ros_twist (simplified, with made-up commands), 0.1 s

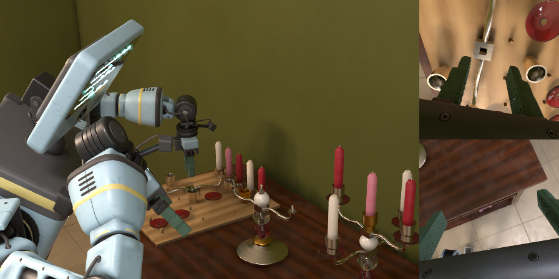R 401 -179 354, 54 20 -82, 34 -94 0, 110. L 395 615 90, 0 0 -100, 21 -98 0, 44. Base. Camera 493 -1256 928, -2 93 -37, 100 0 -4

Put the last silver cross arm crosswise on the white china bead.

right_twist: {linear: {x: 0.000, y: 0.000, z: 0.000}, angular: {x: 0.00, y: 0.00, z: 0.00}}
right_gripper: {position: 0.110}
left_twist: {linear: {x: -0.006, y: 0.017, z: -0.016}, angular: {x: 0.03, y: 0.05, z: 0.14}}
left_gripper: {position: 0.044}
cmd_vel: {linear: {x: 0.000, y: 0.000}, angular: {z: 0.00}}
